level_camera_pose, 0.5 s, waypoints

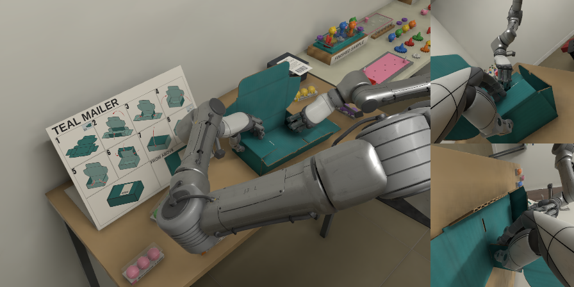R 265 886 1047, -51 73 45, -67 -1 -74, 0, tips 17 43 133, 25 57 135, 7 55 135, -12 54 131. L 104 840 915, 33 90 28, -75 43 -50, 46, tips 14 -21 134, 25 -85 135, 7 -82 133, -11 -83 132. Base. Camera 916, 0 68 73, 100 0 0
R566721512449573545433499426000t500500500i500500500m500500500r500500500 L526710479533590528425543450046t500500500i500500500m500500500r500500500 B500500500

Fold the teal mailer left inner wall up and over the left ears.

R567722512449574545433499425000t496531485i494475486m499492496r500498499 L526718478511599510416515448026t503473493i498517498m500507501r500505500
